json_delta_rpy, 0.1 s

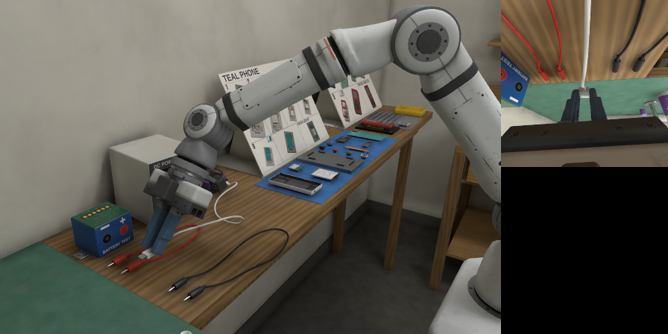R 570 444 63, 5 60 -80, -100 0 -6, 15. Camera 65 828 454, 57 -73 -37, -79 -61 0

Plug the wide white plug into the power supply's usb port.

{"arm": {"position": {"x": 5.6, "y": -14.3, "z": 5.2}, "rotation": {"roll": 0.1, "pitch": -0.1, "yaw": -6.2}, "grip": 0.00}}
